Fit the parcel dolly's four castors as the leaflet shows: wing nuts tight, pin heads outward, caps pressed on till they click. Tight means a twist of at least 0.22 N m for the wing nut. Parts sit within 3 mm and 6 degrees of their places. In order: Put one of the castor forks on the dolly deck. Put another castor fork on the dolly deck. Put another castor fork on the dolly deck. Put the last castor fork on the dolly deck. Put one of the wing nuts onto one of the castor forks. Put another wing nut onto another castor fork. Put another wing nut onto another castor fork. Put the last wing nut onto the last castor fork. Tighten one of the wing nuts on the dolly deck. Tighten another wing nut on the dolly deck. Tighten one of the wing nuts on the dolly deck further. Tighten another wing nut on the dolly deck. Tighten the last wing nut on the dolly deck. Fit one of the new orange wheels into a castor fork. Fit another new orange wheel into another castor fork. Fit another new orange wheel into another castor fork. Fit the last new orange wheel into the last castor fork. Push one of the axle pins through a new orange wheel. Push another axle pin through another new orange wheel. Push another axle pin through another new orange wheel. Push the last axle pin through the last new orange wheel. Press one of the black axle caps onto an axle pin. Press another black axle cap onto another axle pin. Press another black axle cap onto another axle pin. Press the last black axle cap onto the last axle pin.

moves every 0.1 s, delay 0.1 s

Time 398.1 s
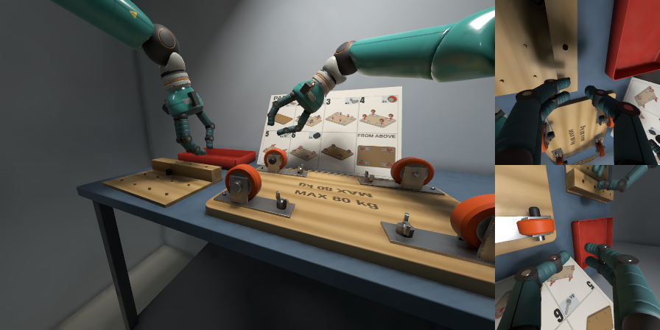C515 R521502378431570521438429532022t500480646i512518647m488519647e574476294 L467514360528595516553471579021t500520646i512482647m488481647e406436296

L474504504506529512500
L474504504505529512500
L475504505505529512500e497500498
L475505505504529512500
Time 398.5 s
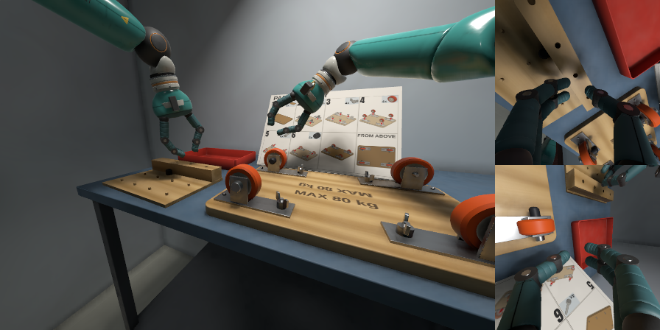C515 R521502378431570521438429532022t500480646i512518647m488519647e574476294 L455516362518597515586477545021t500520646i512482647m488481647e403438295

R500500500 L475506504503529511500
L474508504502530511500
L478509503501527511500
L485510503500522509500
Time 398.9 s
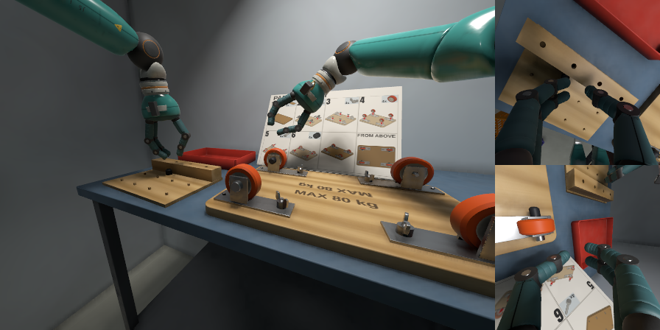C515 R521502378431570521438429532022t500480646i512518647m488519647e574476294 L443519363508599515600492502021t500520646i512482647m488481647e402439295

L492508502500515506500
L497504500
hold
hold
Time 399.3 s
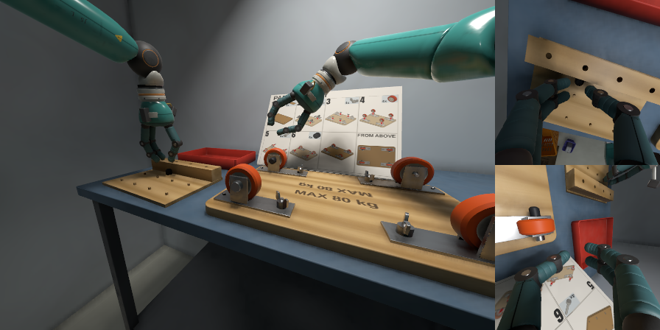C515 R521502378431570521438429532022t500480646i512518647m488519647e574476294 L439522364502599514598501479021t500520646i512482647m488481647e402441296

hold
hold
L501511498
L501521497500501500500
L501523498
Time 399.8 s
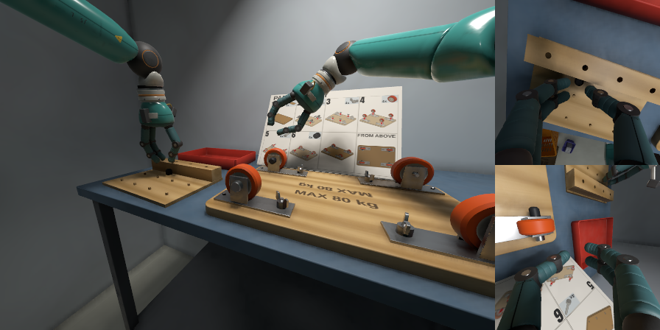C515 R521502378431570521438429532022t500480646i512518647m488519647e574476294 L439523364502599514598501479021t500520646i512482647m488481647e402442296

L501517500
L500510500
hold
hold
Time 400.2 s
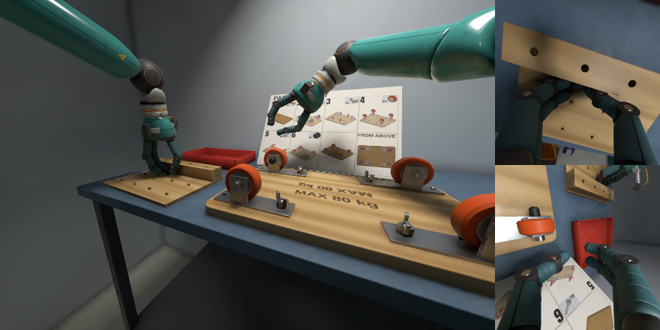C515 R521502378431570521438429532022t500480646i512518647m488519647e574476294 L439531363501599514598502478021t500520646i512482647m488481647e402445297

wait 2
Lt500495500i500505500m500505500
L499501500
Lt500495500i500505500m500505500
Lt500495500i500505500m500505500
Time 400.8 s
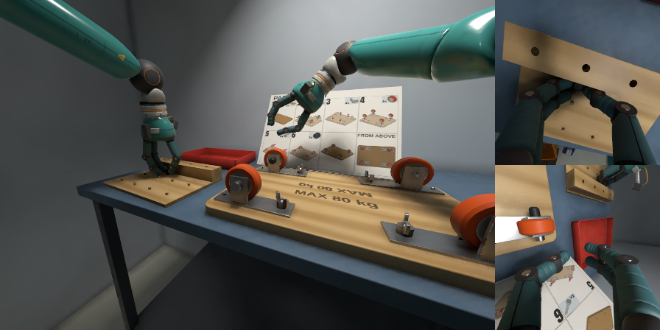C515 R521502378431570521438429532022t500480646i512518647m488519647e574476294 L439531363501599514598502478014t500516646i512485647m488484647e402445297

Lt500500499i500501500m500505500
L500501500m500505500
Lt500501499i500500499m500505500
Lm500505500
